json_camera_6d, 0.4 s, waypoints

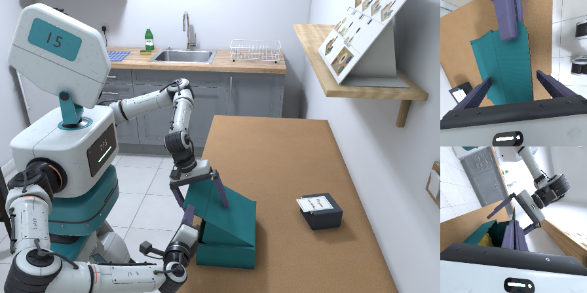R -91 194 1076, 10 -47 88, 46 -76 -45, 2. L -45 206 1191, 34 85 41, -94 25 24, 128. Base. Camera 1673, 0 -88 -47
{"right": {"position": [-0.091, 0.194, 1.076], "rotation": [-0.883, -0.448, -0.138, 0.458, -0.764, -0.455], "gripper": 0.002}, "left": {"position": [-0.045, 0.206, 1.191], "rotation": [-0.100, 0.466, -0.879, -0.936, 0.254, 0.242], "gripper": 0.128}, "base": [0.000, 0.000, 0.000]}

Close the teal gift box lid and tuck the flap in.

{"right": {"position": [-0.095, 0.204, 1.081], "rotation": [-0.960, -0.276, -0.039, 0.261, -0.841, -0.473], "gripper": 0.003}, "left": {"position": [-0.045, 0.206, 1.191], "rotation": [-0.100, 0.466, -0.879, -0.937, 0.254, 0.242], "gripper": 0.128}, "base": [0.000, 0.000, 0.000]}
